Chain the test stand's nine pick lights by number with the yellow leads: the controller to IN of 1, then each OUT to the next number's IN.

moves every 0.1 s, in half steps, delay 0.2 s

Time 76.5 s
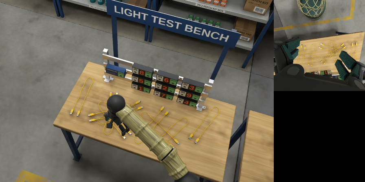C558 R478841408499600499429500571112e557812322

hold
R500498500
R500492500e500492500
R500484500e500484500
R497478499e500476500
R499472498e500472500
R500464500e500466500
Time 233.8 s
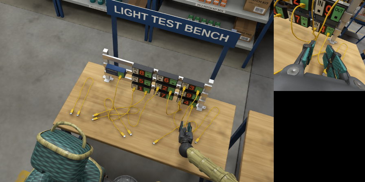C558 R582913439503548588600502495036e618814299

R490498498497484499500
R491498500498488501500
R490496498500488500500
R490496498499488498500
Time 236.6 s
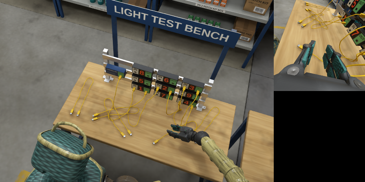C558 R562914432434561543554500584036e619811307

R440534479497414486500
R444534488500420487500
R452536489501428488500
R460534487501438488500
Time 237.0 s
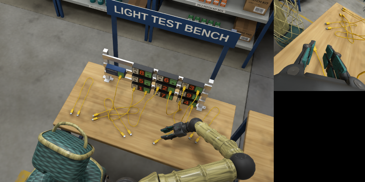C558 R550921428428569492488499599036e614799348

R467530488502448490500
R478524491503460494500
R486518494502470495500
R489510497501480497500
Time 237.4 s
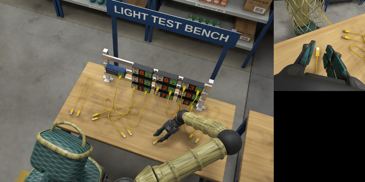C558 R543928426441573466450500587036e606797369

R490506498501488497500
R493502499501494497500
R497500499
R499500498500498500500
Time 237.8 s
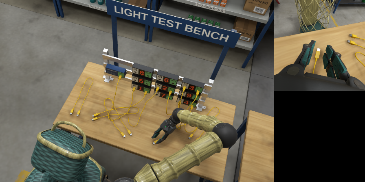C558 R541930426446575460441500581036e603796375

hold
hold
R499518498500500500489
R501536497
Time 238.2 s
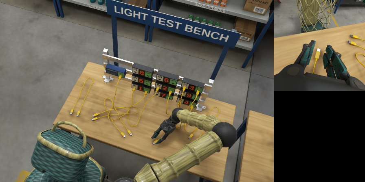C558 R541930425447575460440500580036e602796375

R502534499
R501520502
R498510501
R497504499
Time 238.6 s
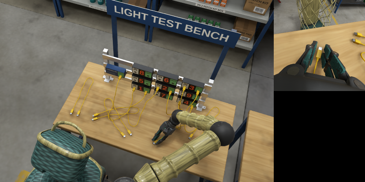C558 R541937425447574460440500580025e601800378

hold
hold
R498500501
hold
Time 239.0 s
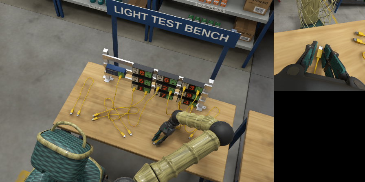C558 R541937425447574460440500580025e601800379

hold
hold
R498498501500500500490
hold
hold
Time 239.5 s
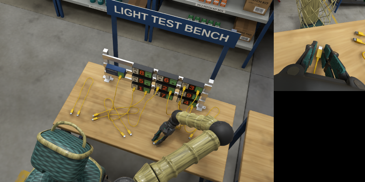C558 R541937425447574460440500580024e601800379

R501500497500500500497
hold
R497500499
R497500499500502500496
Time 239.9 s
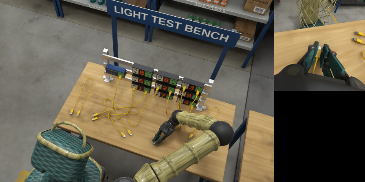C558 R541937425447574460440500580016e601800379

R499500498500500500509
hold
R498500501
hold
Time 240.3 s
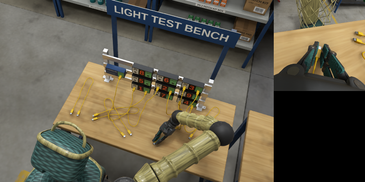C558 R541937425447574460440500580016e601800379

hold
hold
R497472499503506496500
R497450499504516491500e519458459
R495454496508534480500e523448445
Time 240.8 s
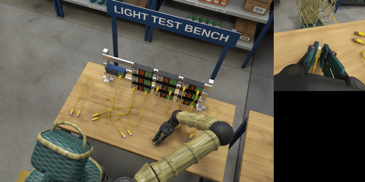C558 R541937425447575460440500580016e602798377

R492474493512550471500
R490484494513564469500
R489488492509574469500
R490488489503576476500
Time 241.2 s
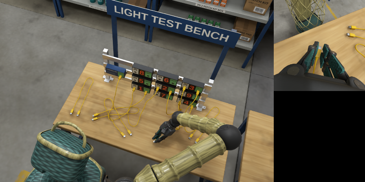C558 R540929424452586482467502595016e604784368

R490490489500574482500
R490496489499576489500
R493500490498582496500
R493504490503584505500e456476545
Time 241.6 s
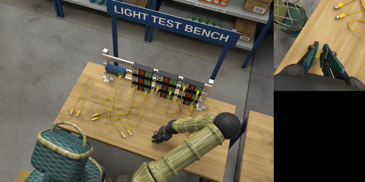C558 R539927422465593508524501597016e590762381

R493508490511582512500e492508515
R491510491523578518500e535542480
R492510493535570520500e566576453
R495510496543558518500e574600443
